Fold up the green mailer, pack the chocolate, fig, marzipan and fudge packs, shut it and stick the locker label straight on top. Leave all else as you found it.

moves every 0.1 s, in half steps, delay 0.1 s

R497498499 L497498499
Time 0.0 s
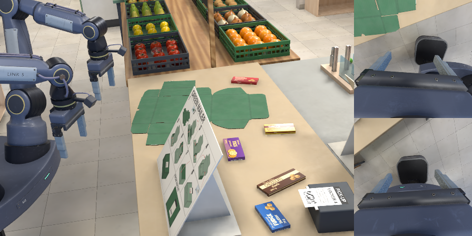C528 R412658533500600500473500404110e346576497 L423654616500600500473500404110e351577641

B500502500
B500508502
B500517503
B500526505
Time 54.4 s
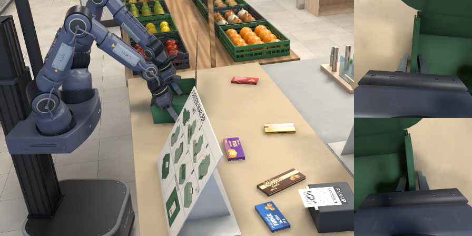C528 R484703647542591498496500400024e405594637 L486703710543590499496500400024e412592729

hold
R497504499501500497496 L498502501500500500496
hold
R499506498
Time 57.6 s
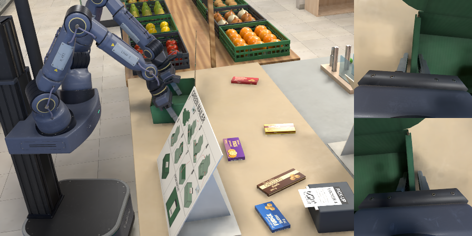C528 R483703647542591496496497400020e405594640 L486704710543590498496500400024e412592729

R498524494
R498530497
R500534496
R500534496
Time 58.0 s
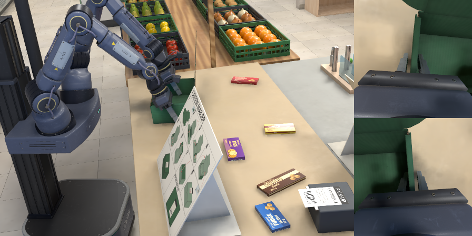C528 R483704646542591493496494400020e406594641 L486704710543590498496500400024e412592729

hold
R500532496497502495500
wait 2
R501526494 L500506500
R501520494494502494500 L500508500
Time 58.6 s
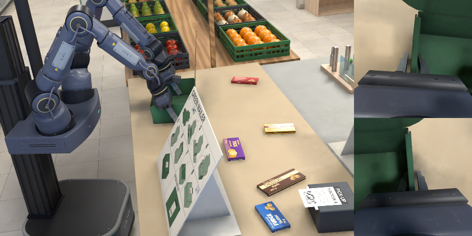C528 R483704646541591494497495400020e406594640 L486704710543590498496500400024e412592729

R500518493493502493500 L500512500
R500520493491502494500 L498516501
R500520493491502494500 L498516501
R499520491490502495500 L498518501
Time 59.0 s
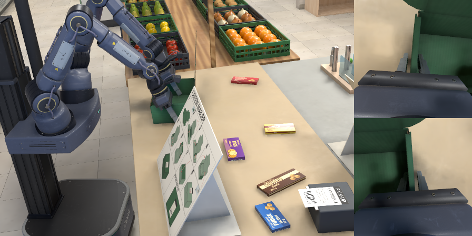C528 R483704646541591491497492400021e406594642 L486704710542591498496500400024e413592729

R501520490490502495500
R501522490490502495500 L501518502501498497500
R500526488490504495500
R500530488
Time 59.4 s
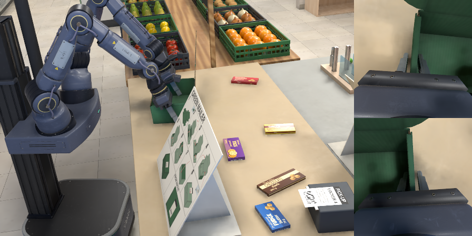C528 R483704646541591490498490401022e406594643 L486704710541591498496500400024e413593730

R500532488490506495500 L501522502
R500536488 L501526502
hold
hold
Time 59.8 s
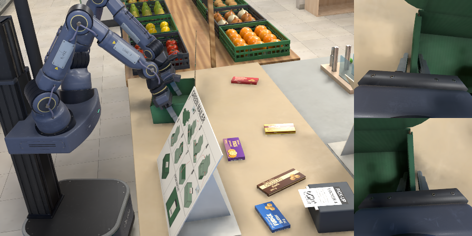C528 R483704646541590490498490401022e406594644 L486704710541591498496500400024e413593730

R498524494500506496500 L501522502
R499514498507506496500 L501518502
R500508500508504495500 L501514502
R501506502507502493480 L502510503
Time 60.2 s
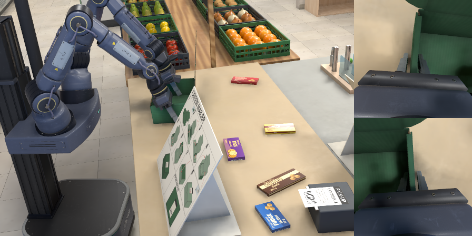C528 R483704647541591494496495400020e406594640 L486704710541591498496500400024e413593730

R500506500
L503510501
hold
hold
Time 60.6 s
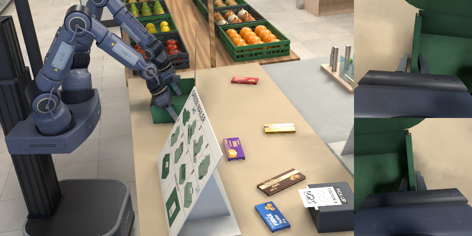C528 R483703647542591497496498400010e405594638 L486704710541591498497500400024e412593730

R500508496
hold
R500506496
R500504496
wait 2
R500512496496500498504
R500522496
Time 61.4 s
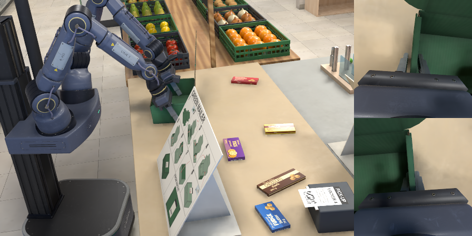C528 R483703647542591497496499400009e405594638 L486704710542591498497500400024e412592729

R500528496
R500534496
R500538496
R500538496496500498510
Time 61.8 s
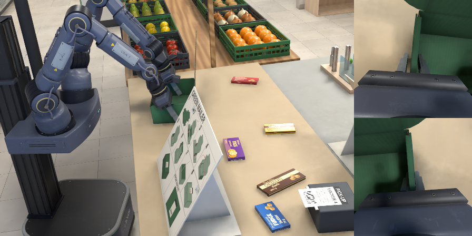C528 R483704647543590497496499400010e406594639 L486704710542591498497500400024e413593729

R500538496496500498504
hold
hold
hold
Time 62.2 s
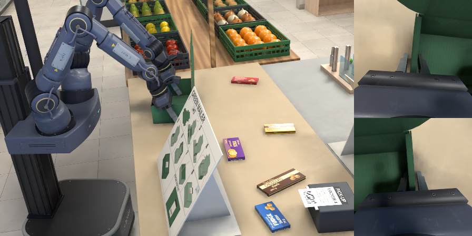C528 R483704647541591497496498400020e406595638 L486704710542591498497500400024e413593729

hold
hold
R502534496
hold
hold
